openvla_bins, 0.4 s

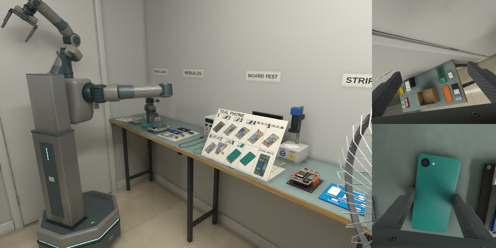R -305 1 1927, -1 97 26, 58 21 -79, 74. L -1135 -602 1484, -67 71 24, 69 46 56, 128. Base. Camera 1345, 0 -97 -26

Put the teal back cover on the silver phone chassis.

149 120 90 128 115 125 142 128 128 128 128 128 128 255 128 128 128
